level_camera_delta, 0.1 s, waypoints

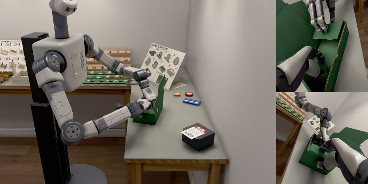R 23 726 1349, 17 87 47, 27 -50 82, 38, tips 15 20 124, 24 73 126, 7 74 125, -10 40 67, -21 39 60. L 63 776 1479, 3 100 6, -55 -3 83, 30, tips 15 -24 124, 24 -67 125, 6 -70 125, -10 -40 66, -22 -39 60. Base. Camera 1594, 0 40 91, 100 0 0

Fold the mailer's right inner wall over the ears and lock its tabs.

R504518502464500513501t501500500i500501500m499499501r500499499l500499500 L499518502503500502513t500499500i503476501m500500501r500501499l501500500 B500500500
